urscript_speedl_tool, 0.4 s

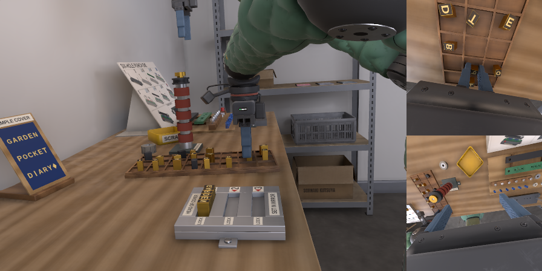R -50 -95 1103, 0 100 0, 10 0 100, 110. L 88 205 787, 0 100 0, 18 0 98, 17. Camera 234, -1 20 98, 100 7 0

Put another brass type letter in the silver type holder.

speedl(in_tool([0.000, 0.000, 0.000, 0.00, 0.00, 0.00]), a=5) # right
rq_move(0) # right
speedl(in_tool([0.000, 0.002, -0.020, 0.00, 0.00, 0.00]), a=5) # left
rq_move(255) # left
